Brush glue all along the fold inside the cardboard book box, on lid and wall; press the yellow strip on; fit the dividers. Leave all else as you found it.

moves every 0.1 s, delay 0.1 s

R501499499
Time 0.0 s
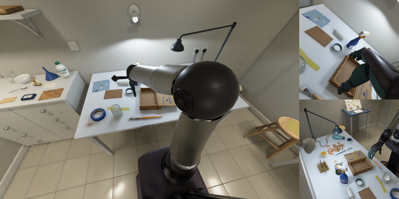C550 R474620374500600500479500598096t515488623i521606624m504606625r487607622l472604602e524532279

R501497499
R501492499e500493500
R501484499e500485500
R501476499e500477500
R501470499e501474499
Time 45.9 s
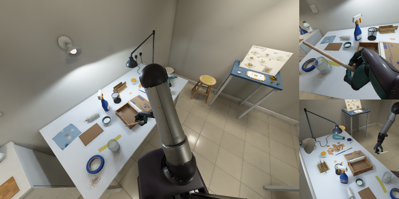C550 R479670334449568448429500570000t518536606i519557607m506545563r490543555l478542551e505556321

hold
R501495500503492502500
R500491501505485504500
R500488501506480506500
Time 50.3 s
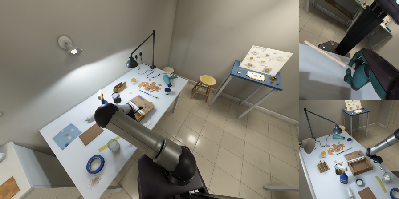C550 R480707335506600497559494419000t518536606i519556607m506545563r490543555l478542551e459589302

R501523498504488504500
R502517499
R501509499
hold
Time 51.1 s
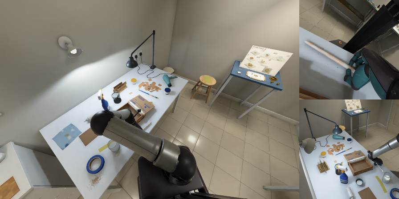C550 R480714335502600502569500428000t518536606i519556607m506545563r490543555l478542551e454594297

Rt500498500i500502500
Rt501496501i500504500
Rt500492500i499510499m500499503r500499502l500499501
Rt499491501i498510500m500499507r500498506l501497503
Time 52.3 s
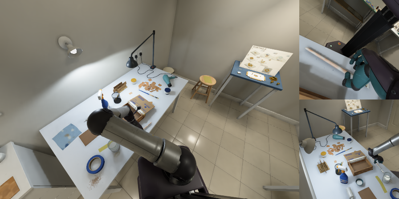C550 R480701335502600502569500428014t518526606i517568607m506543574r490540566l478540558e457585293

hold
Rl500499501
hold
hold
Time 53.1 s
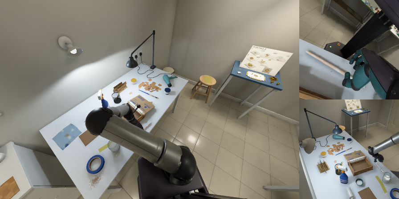C550 R480699335502600502569500428017t518525608i517570612m506543574r490540566l478539560e457583292

Rt499467512i499531508
Rt500475503i501520501
Rt498487499i501509499
Rt498494499
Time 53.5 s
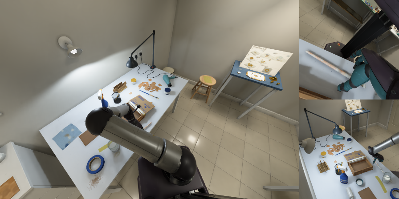C550 R480699335502600502569500428067t517492624i515604624m506543574r490540566l478539560e457583292

hold
hold
R492492503500508500500t500510502i500494502
R483486506500516500500t500512502i500489502
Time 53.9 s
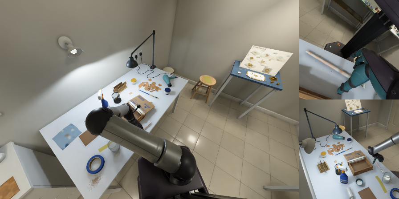C550 R479699335502600502568500427069t515490624i515605624m506543574r490540566l478539560e457583293

R476481509500522501500t500514501i500488501
R474481509500523501500t500510500i500489500
R474482508500524501500t500509499i500490499
R474483507500524501500t500510500i500488500
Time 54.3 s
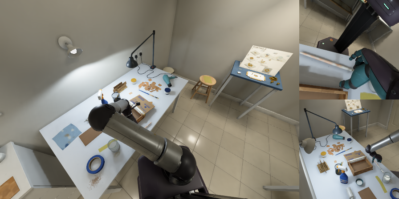C550 R470692338502600501546500411046t515505625i515589625m506543574r490540566l478539560e459582296

R474485506500524501500t500511500i500488500
R475487504500524501500t500511500i500488500
R476489502500524501500t500509500i500488500
R476492500500524501500t500509500i500488500
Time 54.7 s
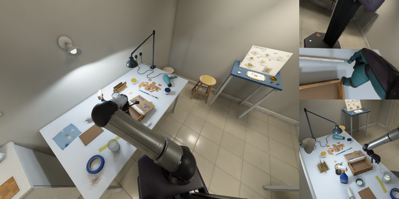C550 R461688340502600501519501402025t515518625i515573625m506543574r490540566l478539560e461581299

R477495498500524501500t500509500i500495500
R477497496500524501500t500509500i500495500
R477501494500524501500t500503499i500495499
R478504491500524501500t501511497i502485496m500500498r500501498l501501498
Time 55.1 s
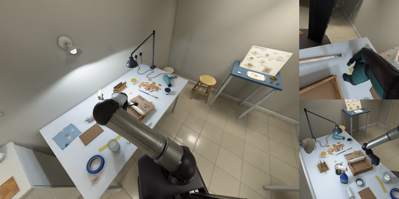C550 R454687339502600500493501400013t515527625i516567626m506543574r490540566l478539560e462580300

R479509488500525501500t500505499i500495499m500500499r500501500l501500500
R480513485500525501500t501514497i501490497m500500498r500500498l501501498
R481517482500524501500t499499500i499503501m500500501r500500501l500500501
R481519480500524501500t499494502i499507502
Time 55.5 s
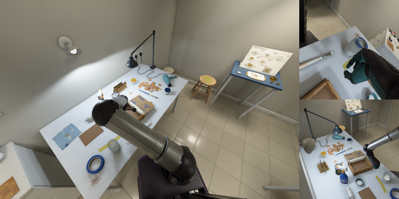C550 R445691335501600500461500408000t516538622i517555623m506543573r490540565l479540558e461580298

R482520480500524501500
R482521480500524501500m500500501
R484524480500522501500t500499500
R486525483501519501500
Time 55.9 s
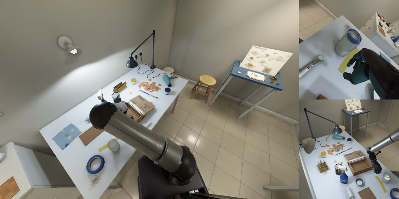C550 R439699328500600499437500422009t515529625i516564625m506543574r490541566l479539559e460581296

R491518488501512501500
R496509494
hold
hold
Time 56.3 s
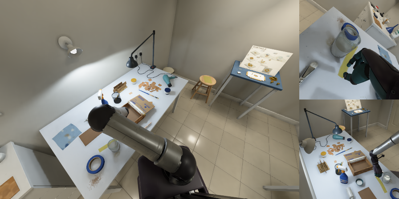C550 R436704325500600500429500430009t515530624i516564625m506543575r490541566l479539559e459582295

R501499500500500500500
hold
hold
hold
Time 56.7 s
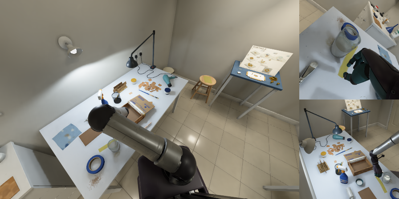C550 R436704325500600500429500430009t515530624i516564625m506543575r490541566l479539559e459582295

R501508499
R501516499
R501518499
R501514500
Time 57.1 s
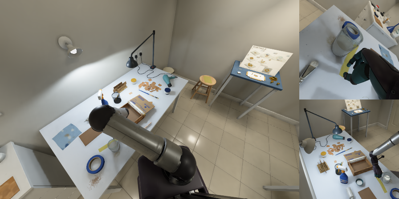C550 R436708325500600500429500430009t515530624i516564625m506543575r490541566l479539559e458585296

hold
R501503500
R501501499
Rt500505500i500496500
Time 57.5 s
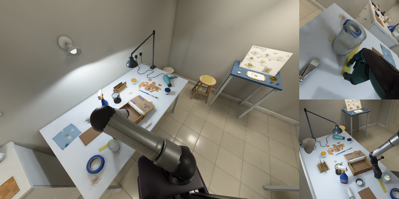C550 R436710325500600500429500430009t515530624i516564625m506543575r490541566l479539559e457587297

hold
Rt500505500i500495500
Rt500505500i501495500
Rt500504500i501494500
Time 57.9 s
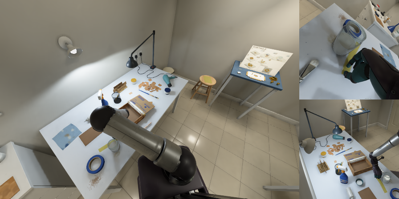C550 R436709325500600500429499430003t515534624i515561626m506543574r490541566l479539559e457587297

Rt500504500i501494500
Rt500504500i501493500
Rt500504500i501492499
Rt500505500i501491498
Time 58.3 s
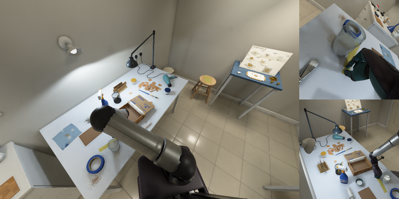C550 R436709325499600499429499430000t515539624i516556627m506543574r490541566l479539559e457587297

Rt500505500i501492498
Ri501496499
Rt500505498i501491497m500500499r500500499
Rt501510496i502486495m500500497r500500497l500500497
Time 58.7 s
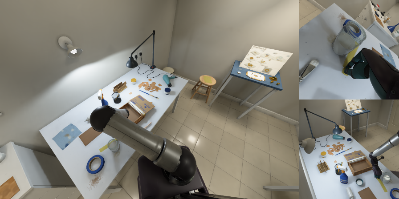C550 R436709325500600500429500430000t515542625i516555627m506543574r490541566l479539559e457587297

Rl501500497
Rm500500497r500500497
Rm500500497r500500497l501501498
Rm500500497l501500498
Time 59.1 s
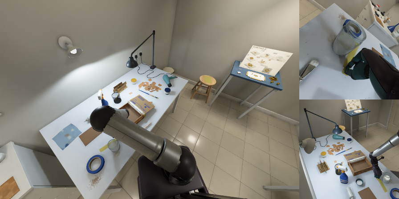C550 R436709325500600500429500430000t515541625i516554626m506544571r490540563l479539557e457587297

Rm500500497r500500497l500500498
Rm500500497r500500497l500500498
Rm500500497l500500498
R502500500m500500497r500501497l500501498
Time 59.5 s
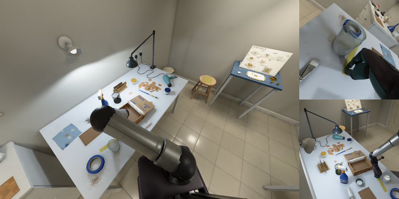C550 R436709325500600500429499430000t515541625i516554626m506544567r490540559l479540554e457587297

R502493500m500500497l500501498
R501484499e501490492
R497468496m500501498r499501499l500501499e504479485
R493456492
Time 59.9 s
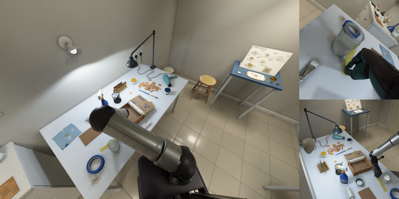C550 R436705325500600500429500430000t515541625i516554626m506544564r490541557l478541551e458583295

R492451490m500501499r500502499
R492455490
R495469493
R498484496
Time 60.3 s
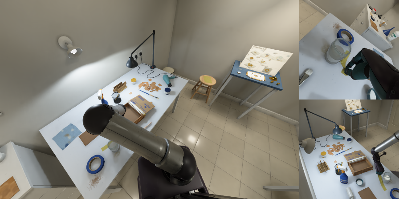C550 R433691322500600500429500430000t515541625i516554626m506545563r490543556l478542551e461574289

hold
hold
hold
hold
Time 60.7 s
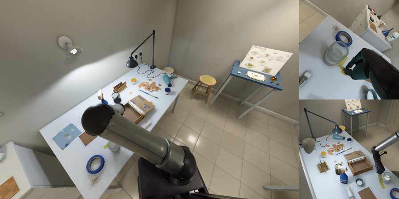C550 R433689322500600500429500430000t515541625i516554626m506545563r490543556l478542551e462571287

R501482499
R501465500
R501448503500502500500
R502443508500504500500
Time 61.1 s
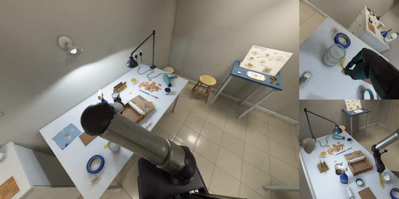C550 R433679322500600500429500430000t515541625i516554626m506545563r490543556l478542551e466565285

R503442518500510500500
R504447529500515500500e518478495
R505456537499520500500e513486501
R506466542499522500500e509493506
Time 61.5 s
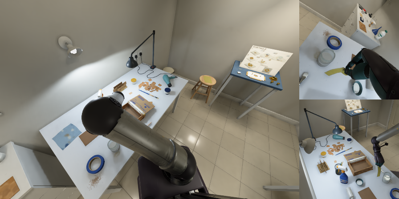C550 R433661331500600500419500442000t515541625i516554626m506545563r490543556l478542551e472557283

R507476545500523500500
R507481547500523500500
R507486548500523500500
R507489549500523500500
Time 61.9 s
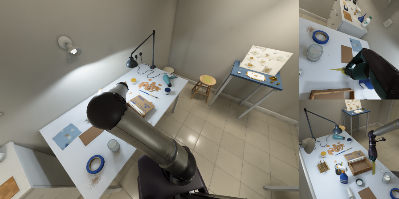C550 R435654345500600499407499463000t515541625i516554626m506545563r490543556l478542551e474556285

R507492549500524500500
R507494549500524500500
R507496550500524501500
R507497551500524501500
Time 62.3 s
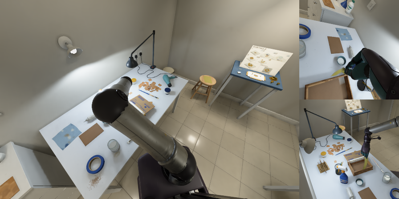C550 R437652364500600498400500494000t515541625i516554626m506545563r490543556l478542551e474560293

R507498551500523500500
R507498551501523500500
R507499550501523500500
R507499551501524500500
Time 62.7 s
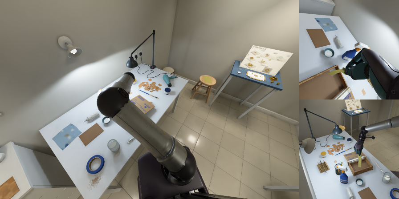C550 R439651382499600498402500522000t515541625i516554626m506545563r490543556l478542551e472565300

R507499551500524500500
R507499551500524500500
R507499551500524501500
R507499550501523501500
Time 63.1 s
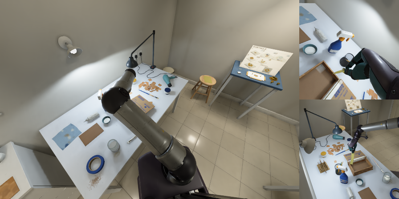C550 R441651400499600498413500549000t515541625i516554626m506545563r490543556l478542551e471572307

R507499549501523500500
R507499545501521500500
R505499531501515500500
hold
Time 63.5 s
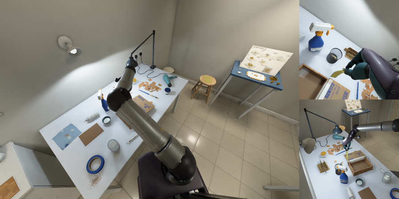C550 R443651414499600498426500567000t515541625i516554626m506545563r490543556l478542551e471578313

hold
hold
hold
hold
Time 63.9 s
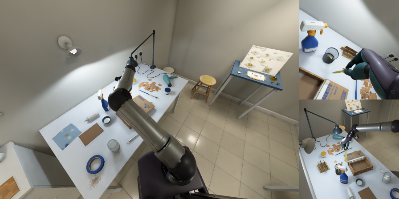C550 R443651417499600499429500570000t515541625i516554626m506545563r490543556l478542551e471580314

hold
hold
hold
hold
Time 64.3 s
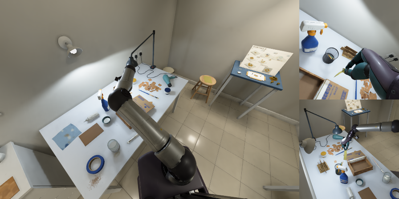C550 R443651417498600499429500570000t515541625i516554626m506545563r490543556l478542551e471580314

hold
hold
hold
hold
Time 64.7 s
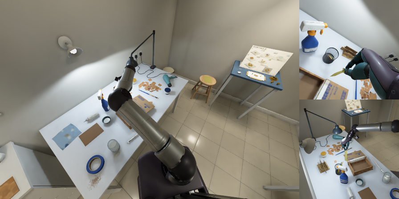C550 R443651417498600499429500570000t515541625i516554626m506545563r490543556l478542551e471580314

hold
hold
hold
hold
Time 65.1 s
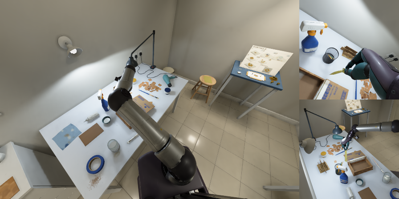C550 R443651417498600499429500570000t515541625i516554626m506545563r490543556l478542551e471580314

hold
hold
hold
hold
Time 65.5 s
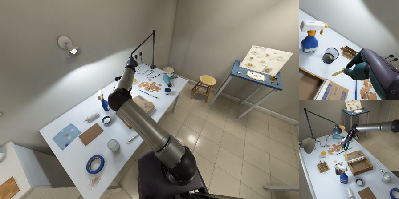C550 R443651417498600499429500570000t515541625i516554626m506545563r490543556l478542551e471580314

hold
hold
hold
hold
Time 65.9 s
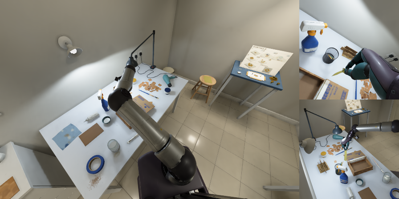C550 R443651417498600499429500570000t515541625i516554626m506545563r490543556l478542551e471580314

hold
hold
hold
hold
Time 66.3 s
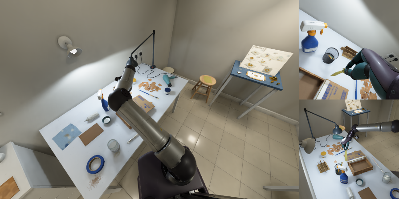C550 R443651417498600499429500570000t515541625i516554626m506545563r490543556l478542551e471580314

hold
hold
hold
hold
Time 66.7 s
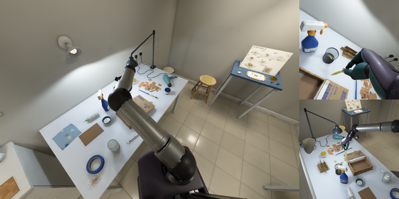C550 R443651417498600499429500570000t515541625i516554626m506545563r490543556l478542551e471580314

hold
hold
hold
R501499500e507494505
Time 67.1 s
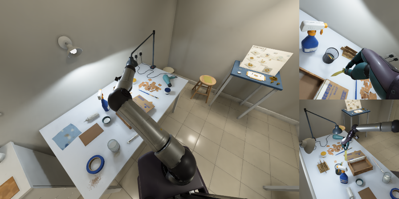C550 R443651417498600499429500570000t515541625i516554626m506545563r490543556l478542551e471580314

Re514487507
Re520482509
R502499499e522481509
R501498499500500500500e522483509
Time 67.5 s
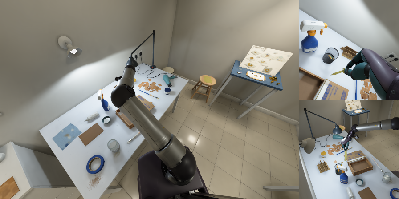C550 R443651417498600499429500570000t515541625i516554626m506545563r490543556l478542551e477575316

R501498499e522485510
Re522487510
hold
hold
